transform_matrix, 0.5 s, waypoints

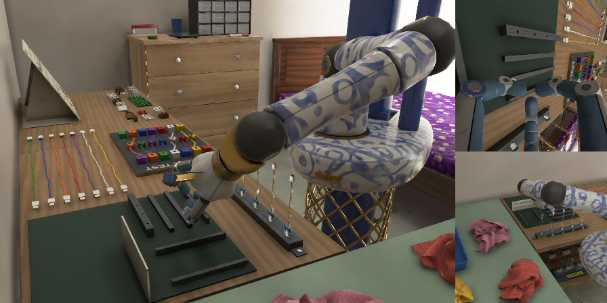R 518 -139 66, -21 -70 -69, -77 -32 56, 14, tips 0 -15 132, 13 7 132, -13 8 133. Camera 1073 298 430, -79 -50 -36, -54 84 1
matrix: 0.608 -0.766 -0.207 0.518 -0.641 -0.321 -0.697 -0.139 0.468 0.557 -0.687 0.066; gripper: 0.014; thumb: 0.000 -0.015 0.132; index: 0.013 0.007 0.132; middle: -0.013 0.008 0.133

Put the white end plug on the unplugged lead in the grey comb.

matrix: 0.917 -0.392 -0.070 0.517 -0.357 -0.731 -0.582 -0.142 0.177 0.559 -0.810 0.074; middle: -0.013 0.009 0.133
